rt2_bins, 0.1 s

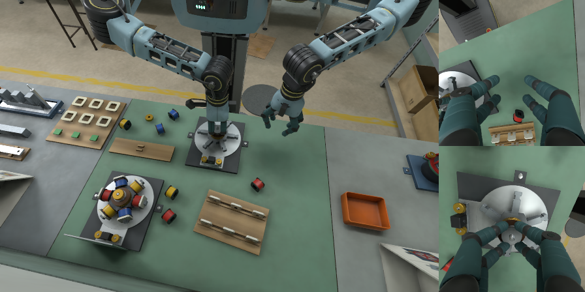R 418 63 71, 0 0 -100, -98 -17 0, 8, tips 19 -13 131, 19 12 131, -19 12 130, -19 -11 131. L 402 254 116, 0 0 -100, 35 94 0, 38, tips 19 27 131, 19 -27 131, -19 -27 131, -19 27 131. Base. Camera 839 146 647, -52 -9 -85, -19 98 0

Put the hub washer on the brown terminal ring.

0 128 128 128 128 128 128 255 128 126 129 128 131 129 128 130 129 128 125 130 128 128 128 128 128 128 167 128 128 128 128 128 128 128 128 128 128 128 128 128 128 128
